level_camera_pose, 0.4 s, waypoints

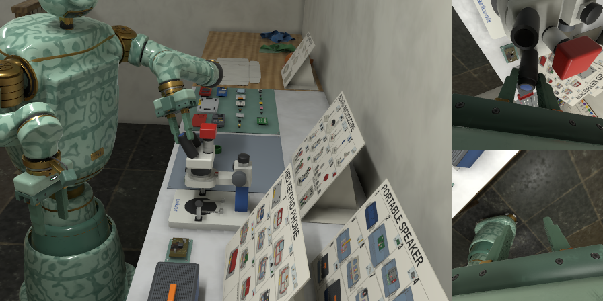R -337 588 844, 0 100 0, -45 0 -89, 53. L -97 573 1229, 28 83 -48, 83 -46 -33, 31. Base. Camera 826, 1 44 90, 100 -3 0
R416647461500600500455500411053 L476643557528583452583454467031 B500500500

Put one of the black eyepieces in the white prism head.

L476643557528583452583454467000
